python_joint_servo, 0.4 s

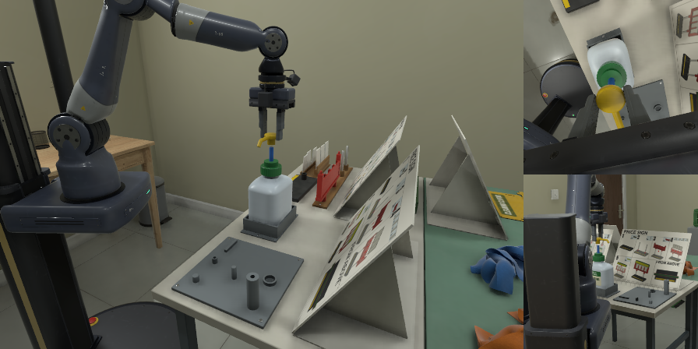R joints -2 35 67 1 78 121, 566 20 273, 0 1 -100, 88 -48 -1, 36. Torso joints 549. Camera 558 -749 450, -2 93 -35, 100 2 0
arm.servo_j([-0.035, 0.612, 1.178, 0.010, 1.355, 2.105])
arm.gripper.move(0.036)
torso.move(0.549)

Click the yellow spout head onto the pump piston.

arm.servo_j([-0.033, 0.613, 1.184, 0.010, 1.348, 2.111])
arm.gripper.move(0.001)
